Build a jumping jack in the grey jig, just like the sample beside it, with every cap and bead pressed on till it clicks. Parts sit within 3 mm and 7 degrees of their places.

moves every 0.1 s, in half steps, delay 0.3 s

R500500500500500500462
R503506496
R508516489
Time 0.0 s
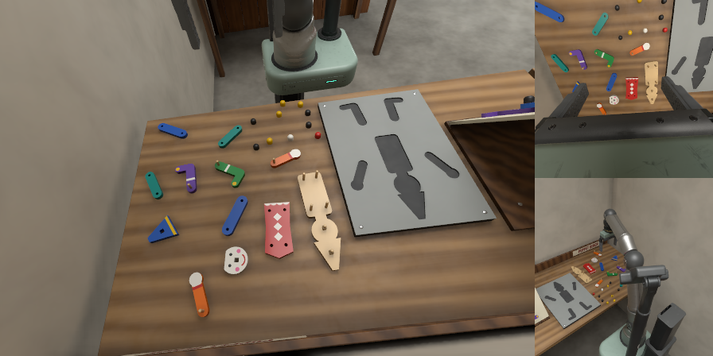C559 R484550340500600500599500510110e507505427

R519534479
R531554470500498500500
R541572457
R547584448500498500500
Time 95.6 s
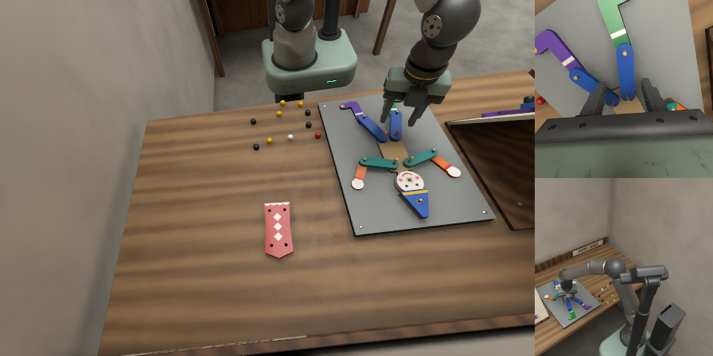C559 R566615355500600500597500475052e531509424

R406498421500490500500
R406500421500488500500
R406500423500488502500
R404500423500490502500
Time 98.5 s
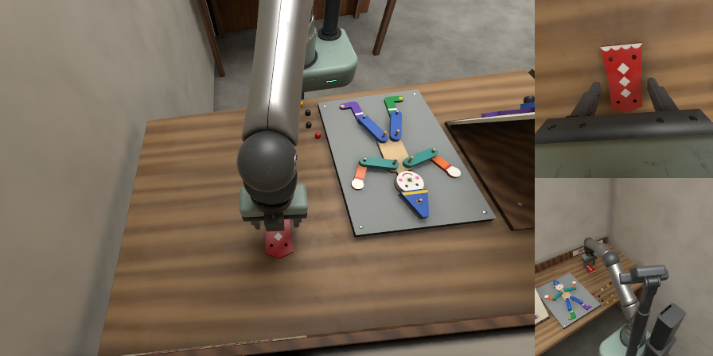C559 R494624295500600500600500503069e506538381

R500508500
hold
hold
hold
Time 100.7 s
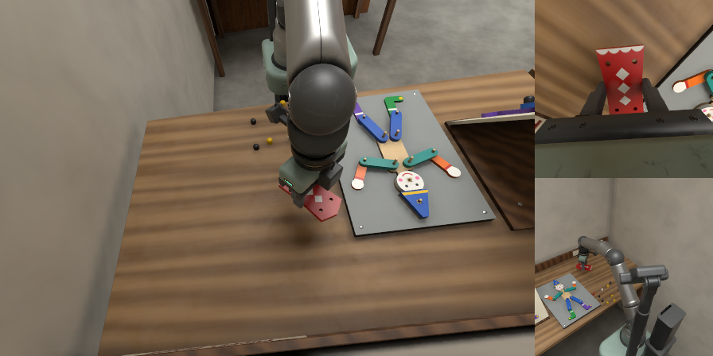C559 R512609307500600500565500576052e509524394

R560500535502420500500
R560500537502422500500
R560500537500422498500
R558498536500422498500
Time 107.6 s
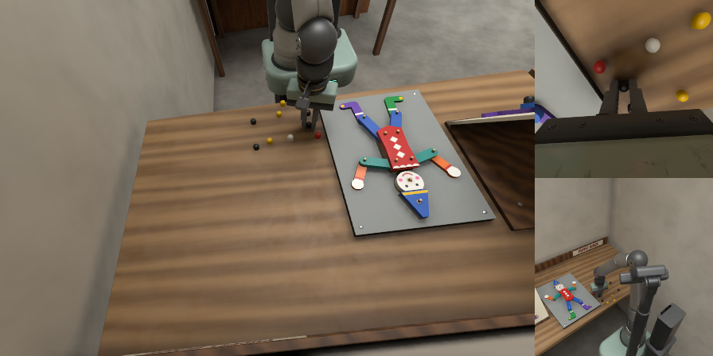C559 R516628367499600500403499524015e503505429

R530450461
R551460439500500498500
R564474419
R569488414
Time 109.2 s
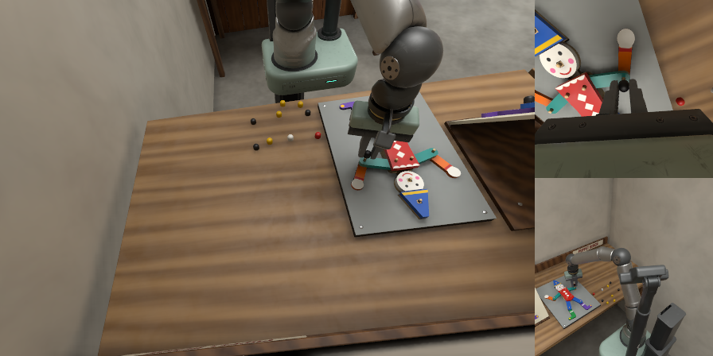C559 R545616332500600501403500525015e507517404

R500514498
R500518500
R500518500
R500512500
hold
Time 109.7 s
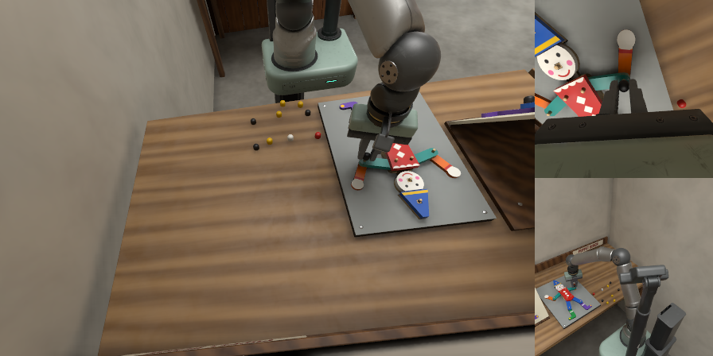C559 R545618332500600500403500524015e507517403

hold
R500500500500500500510
hold
hold
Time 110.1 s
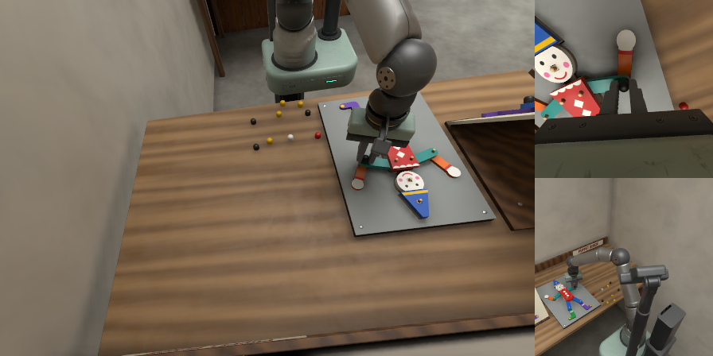C559 R545620332500600500403500524015e507518402

hold
R500494500
R498482500
R491478502
R478486506
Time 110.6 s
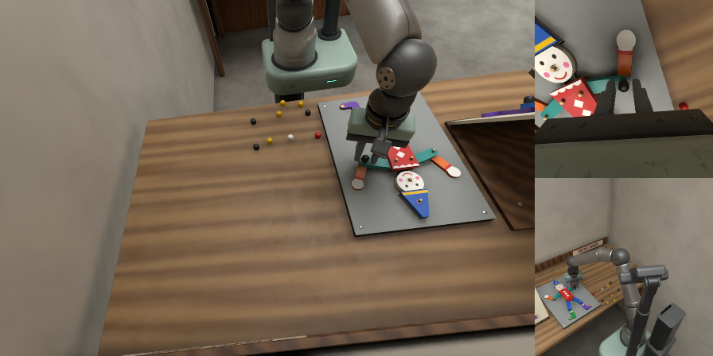C559 R545620332500600500403500524025e507518402

R476498505502500500500
R485508501
R496516499
R498520502
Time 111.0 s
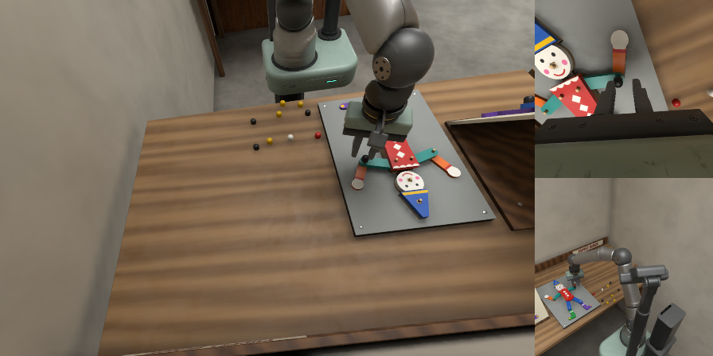C559 R542616333500600501403500525025e506516404

R498526502
R498530500
R498532500
hold
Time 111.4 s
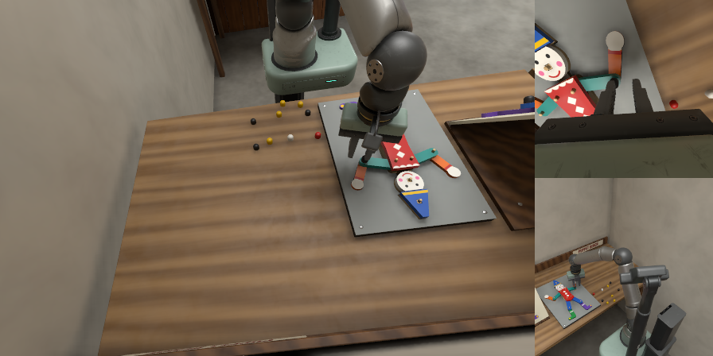C559 R541617333501600500403501524025e505516404

hold
R498514502
R495496503
R489480516
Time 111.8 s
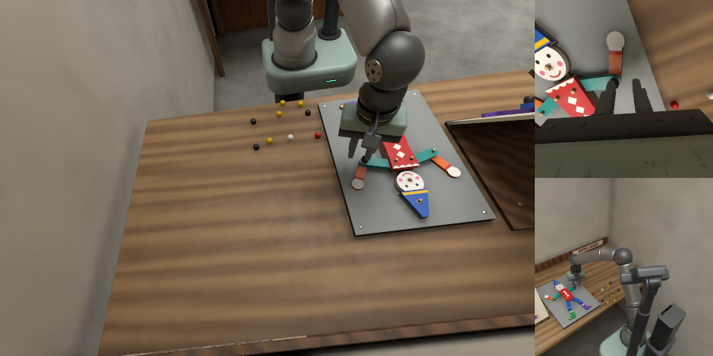C559 R541617333502600500403502524025e505516404

R481470535
R469474561
R456484583
R450492596
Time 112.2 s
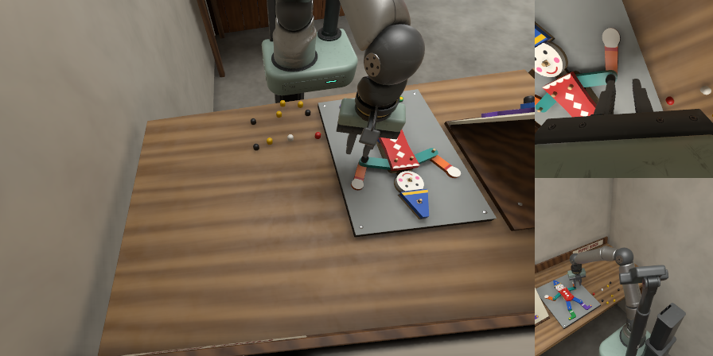C559 R539615335501600501403500524025e505515406

R446498601500502500500
R446502601
R449506600500500500500
R456514587
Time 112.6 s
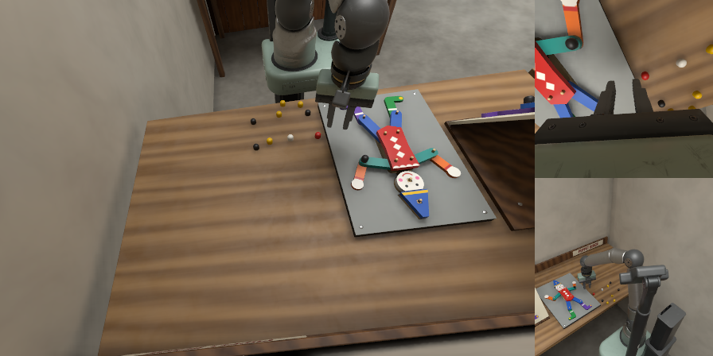C559 R529612354500600501403500525025e504506424

R464520568
R477524540
R490522516
R497514504
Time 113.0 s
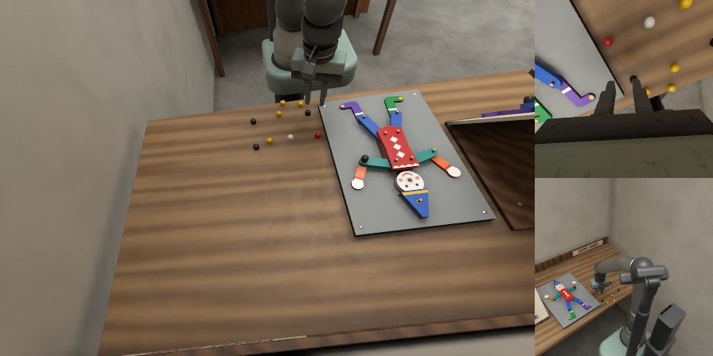C559 R518614374500600500403500525025e510501445

hold
hold
hold
R502508500500500500507
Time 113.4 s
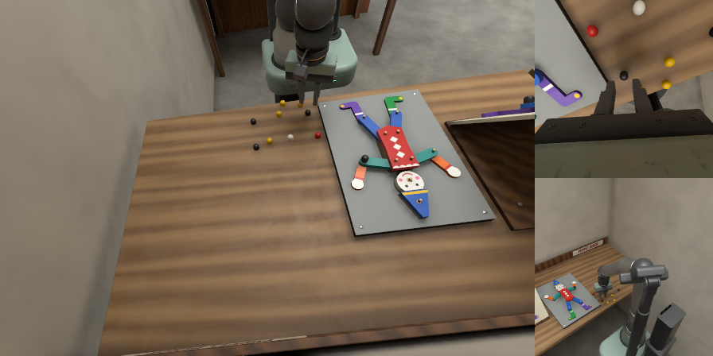C559 R516618378500600500403500525025e511501447

R502518500
R500530500
R500536500
R500534500
R500526502
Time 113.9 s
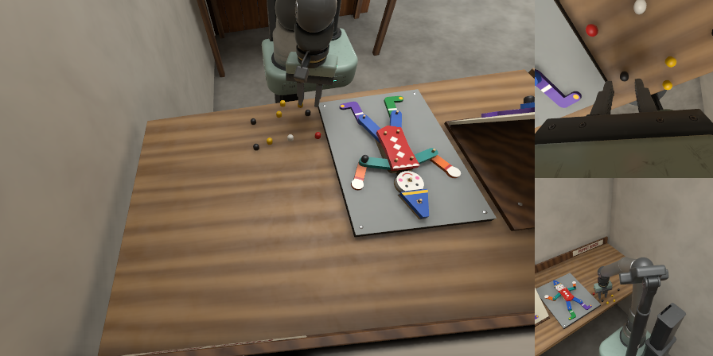C559 R516619378500600500403500525032e510501446

R500518502
R500512500500500502500
hold
hold
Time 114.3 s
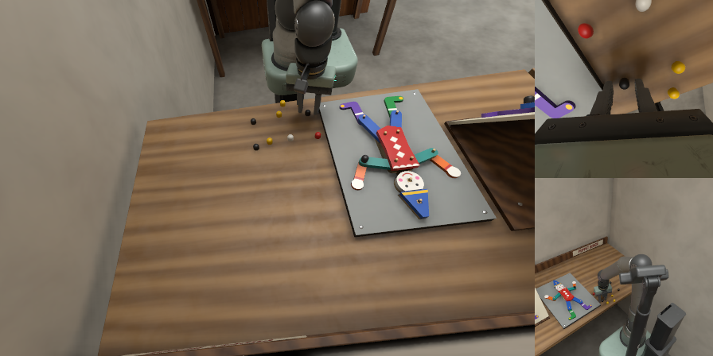C559 R516627378500600501403500525032e507502439

hold
R500500500500500500468
hold
hold
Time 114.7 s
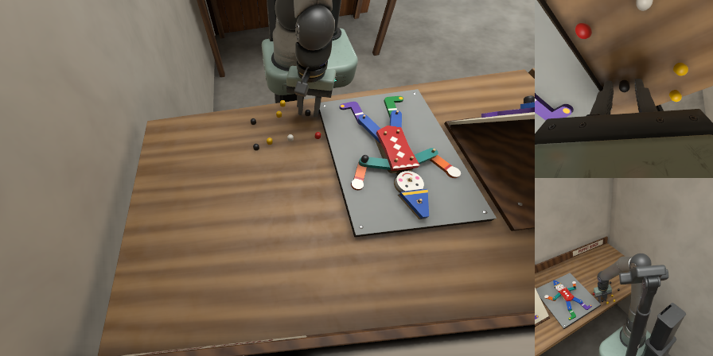C559 R516628378500600500403499525032e507502438

hold
R500492500
R500480500
R509460494
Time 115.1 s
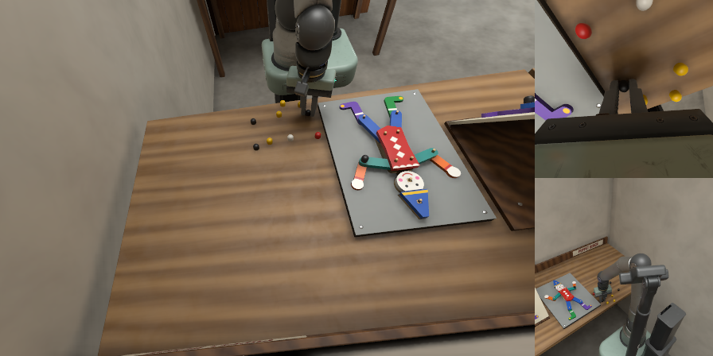C559 R516628378500600500403499525015e507502438

R524438484
R547434471
R575446452
R594466438
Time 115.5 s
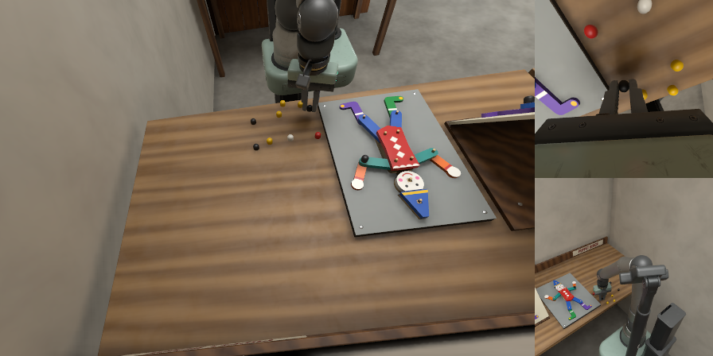C559 R517623378500600500403500525015e509501442

R602484433
R604494434
R606500432
R606502432
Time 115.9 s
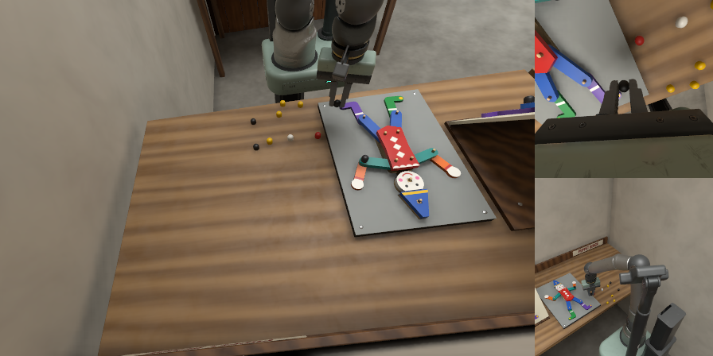C559 R535611366499600501403499525015e510502439

R606502432
R603502435
R596506438
R583510446
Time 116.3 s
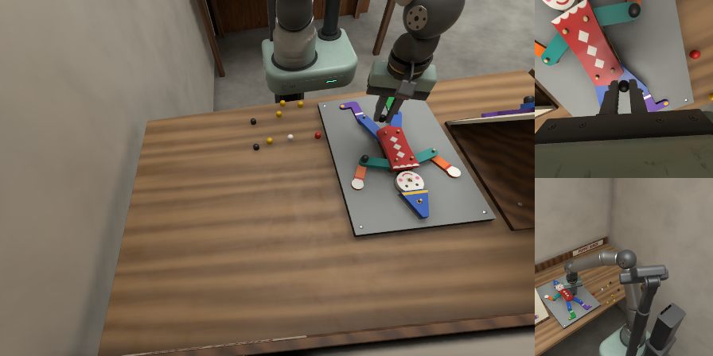C559 R556611353499600501403499525015e511509418

R566516456
R543518472
R521520486
R505514495
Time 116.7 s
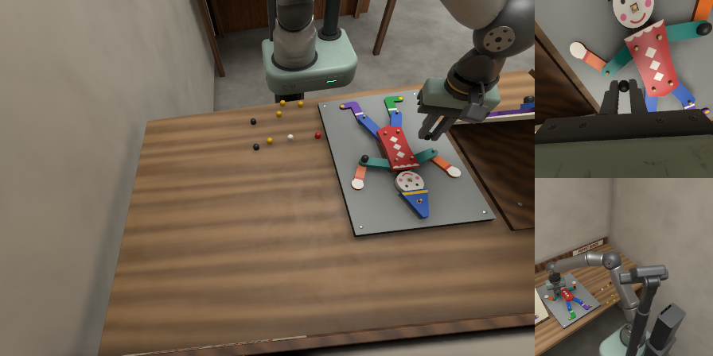C559 R579612339499600501403499525015e520519400

R500506498
hold
hold
hold
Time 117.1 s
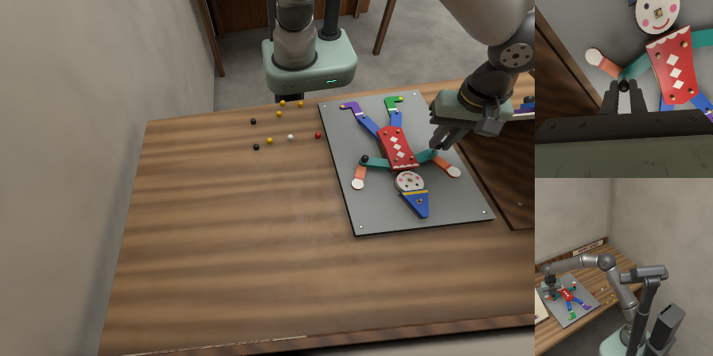C559 R584616336500600500403499525015e524524395

R500508502
R500514502
R500518500
R500518500
R500512500
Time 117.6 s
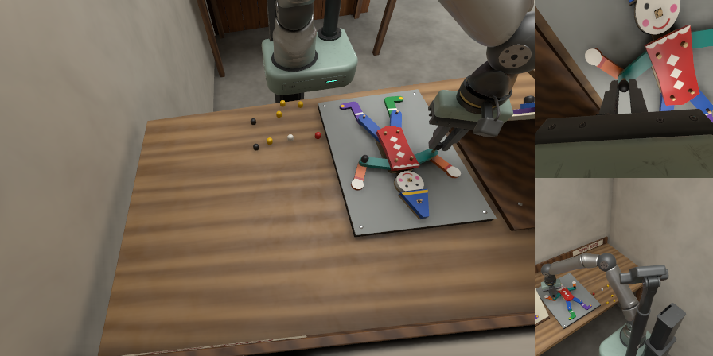C559 R583617336500600500403500525015e524524395

hold
hold
R500502500500500500510
R500502500500500500509
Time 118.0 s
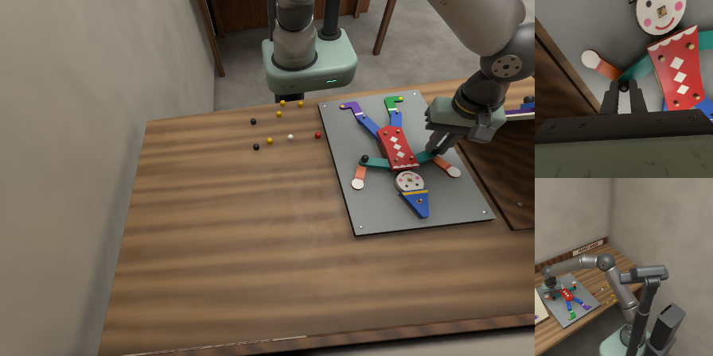C559 R583620336500600500403499525015e524525394

hold
hold
R500498500
R500486502
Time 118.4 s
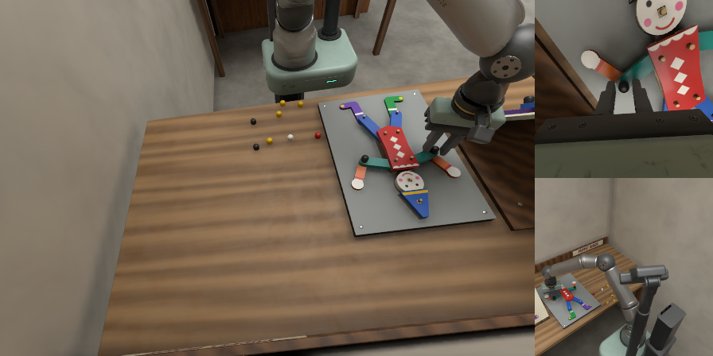C559 R583620336500600500403499525024e524525394

R496476501
R485480503
R474492505
R481504504
R491512502
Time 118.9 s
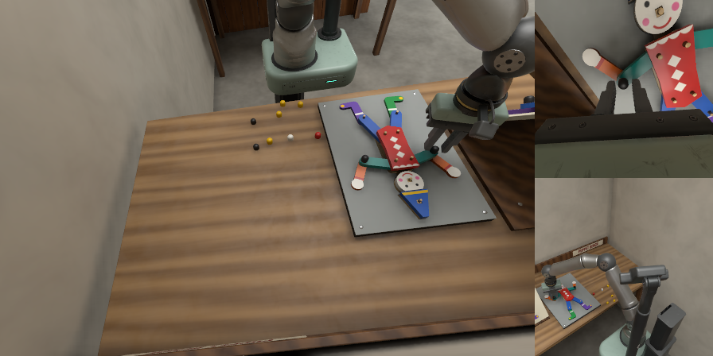C559 R583617336500600500403500525024e524524395

R498520500
R498524500
R498530500
R498532502
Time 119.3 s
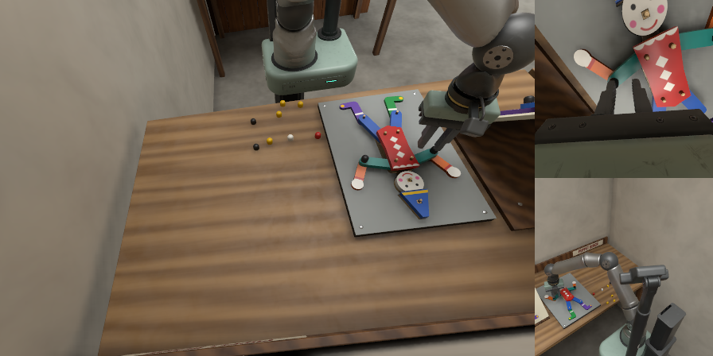C559 R580617337500600500403500525024e521523396

R498534502
hold
hold
R498514500
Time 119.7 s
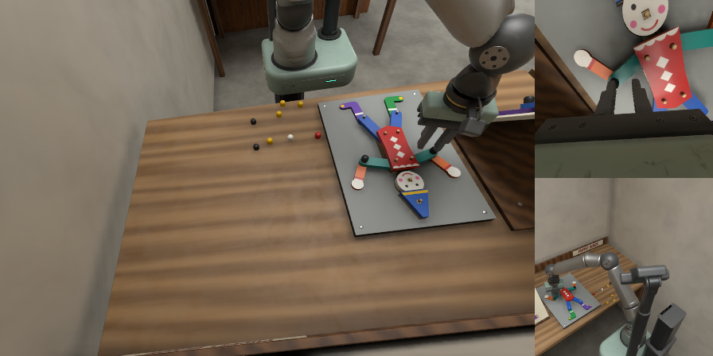C559 R580617337501600499403501525024e521523396

R496496501
R483478503504502503500
R464466505502504502500
R437470507500506502500
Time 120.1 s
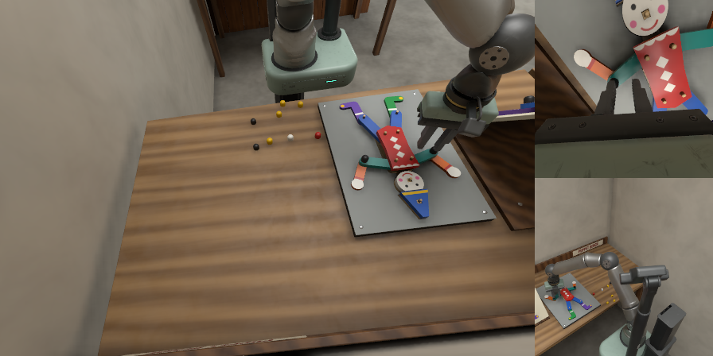C559 R579617337501600500403501525024e521523396

R412480512500508500500
R395488515500510500500
R390494516500512500500
R389498516500512500500
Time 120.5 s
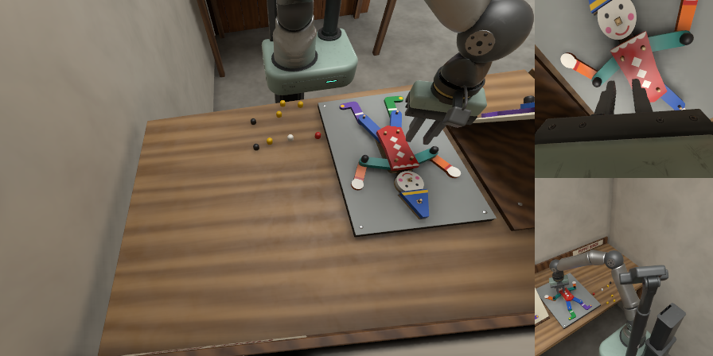C559 R571612338500600501404499528024e517519401

R387500515500512500500
R388500518500512500500
R388500518500510502500
R387500515500510502500
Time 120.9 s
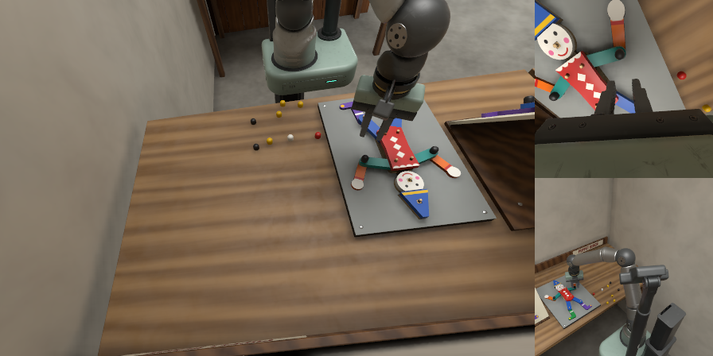C559 R544610342500600500407500537024e507512412

R389500516502512500500
R389500516502512500500
R389502516500512500500
R389506516500512500500
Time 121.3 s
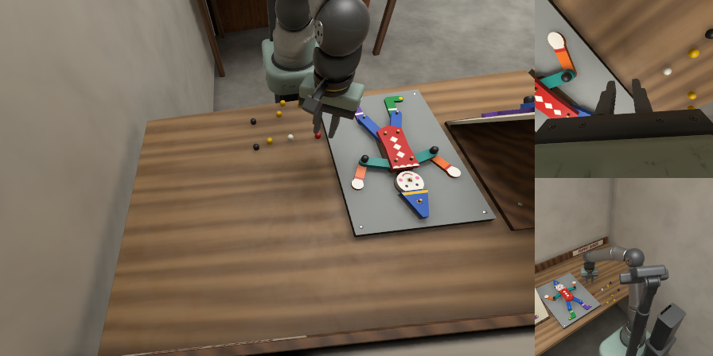C559 R519610345500600500411500545024e501508421

R391510514500510500500
R407520514500508500500
R428528512500508502500
R460528506
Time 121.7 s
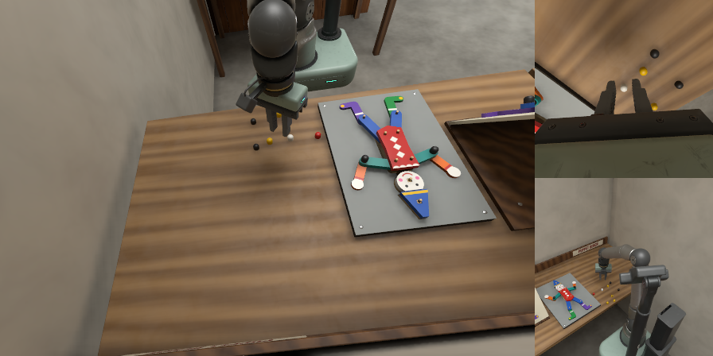C559 R494611349500600500415500553024e496506426

R485524503
R496514501
hold
hold
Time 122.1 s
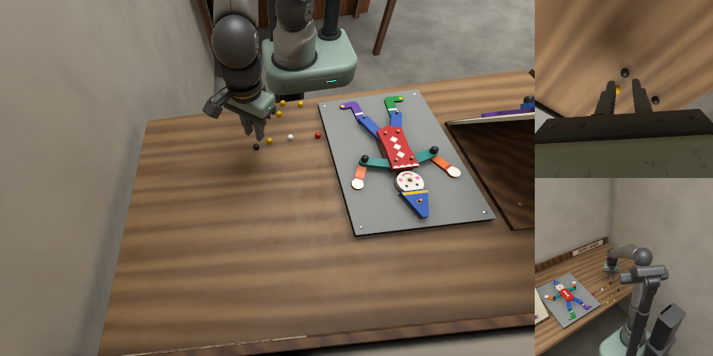C559 R481616351500600500418500557024e491508426

R500508498500500500508
R500518498
R500530500
R500536500
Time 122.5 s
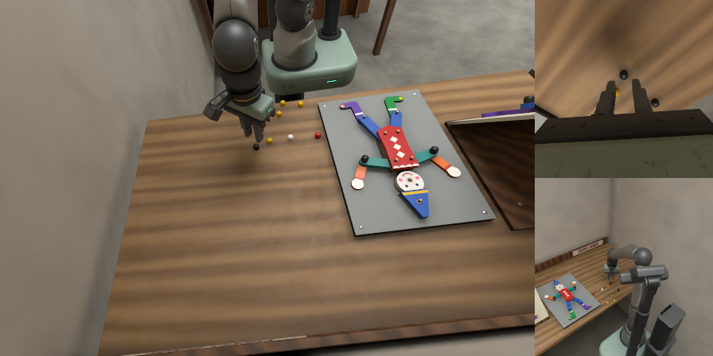C559 R480618351500600500417500557026e491508425

R500534500
R502526500
R502518500
R500510500
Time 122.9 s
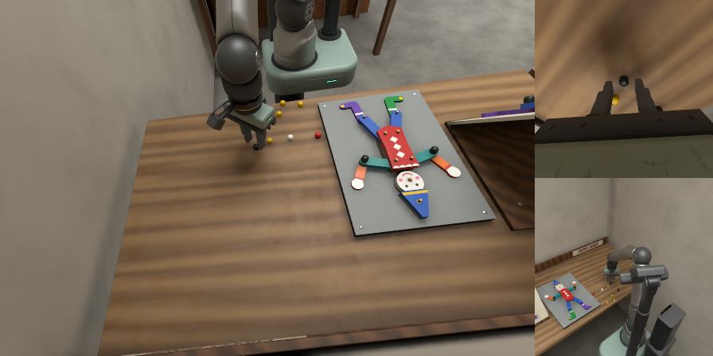C559 R480625350500600500418500557032e489510422

hold
R500502500
hold
hold
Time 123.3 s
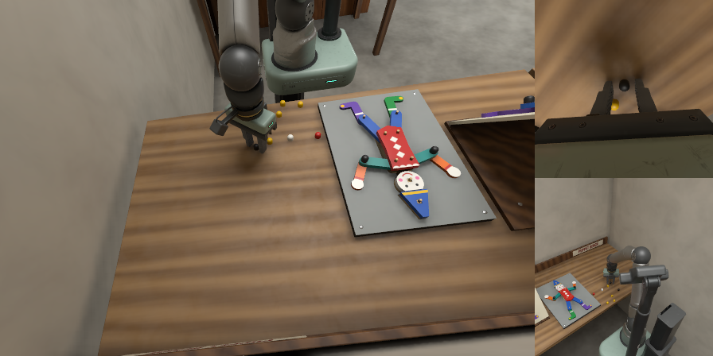C559 R481628351500600500418500557032e488511419

R498500500500500500468
hold
hold
hold
R500498500
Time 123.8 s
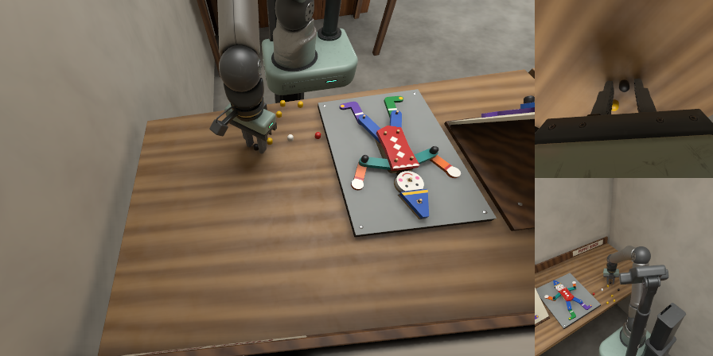C559 R480628351500600500417500557031e487511419

R502488500
R504476501
R518460504
R537450508
R569454514
